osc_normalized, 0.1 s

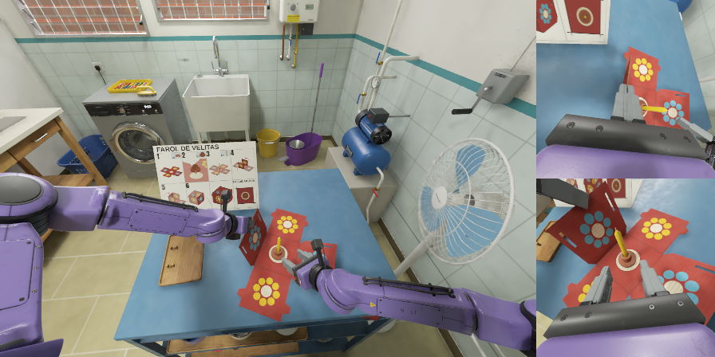R 460 -42 877, 63 49 -60, 58 -81 -6, 50. L 557 112 915, 59 -36 -72, -22 -93 29, 1. Base. Camera 133 8 1519, 74 7 -67, 9 -100 0

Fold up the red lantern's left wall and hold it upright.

[-0.047, 0.050, -0.005, -0.021, -0.014, 0.036, -0.06, 0.018, -0.008, -0.001, -0.001, -0.005, -0.042, 1.00, 0.000, 0.000, 0.000]
